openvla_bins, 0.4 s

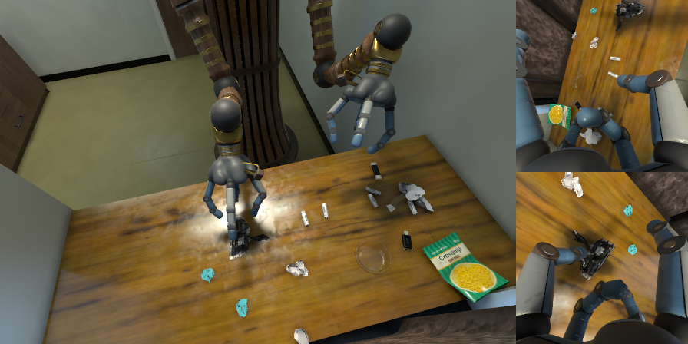R -65 118 729, 6 93 35, -100 6 3, 80, tips 0 -50 179, 109 0 179, 0 49 179, 26 0 113. L 266 -82 688, -23 93 29, -91 -31 26, 80, tips 0 50 178, 139 0 161, 0 -50 179, 26 0 114. Camera 1610, -5 -55 -83

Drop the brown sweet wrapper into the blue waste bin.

132 175 145 128 128 128 105 128 128 128 128 128 128 128 128 128 128 128 128 128 128 128 128 128 128 105 128 128 128 128 128 128 128 128 128 128 128 128
